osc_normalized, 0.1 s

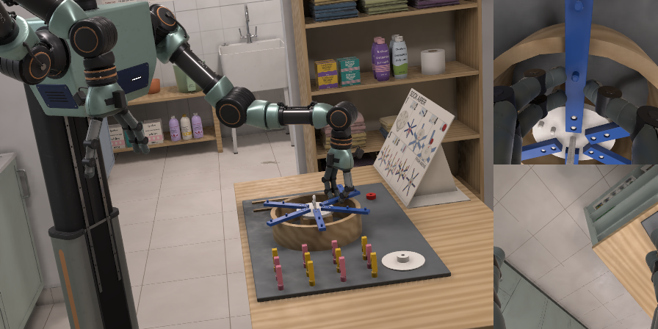R 429 -359 432, 0 0 -100, 0 100 0, 126, tips 0 -75 146, 12 74 147, -12 74 147. L 546 346 95, -12 -5 -99, 89 -44 -9, 13, tips 0 15 145, 12 -15 146, -12 -15 146. Base. Camera 1360 -1276 789, -54 79 -30, 84 53 -12

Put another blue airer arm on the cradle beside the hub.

[0.000, 0.000, 0.000, 0.000, 0.000, 0.000, -1.00, 0.000, 0.000, 0.000, 0.000, 0.000, 0.000, 0.000, 0.000, 0.000, 0.000, 0.000, 0.000, 0.000, 0.000, 0.000, 0.71, 0.000, 0.011, 0.001, 0.000, -0.010, 0.001, 0.000, -0.010, 0.001, 0.000, 0.000, 0.000]
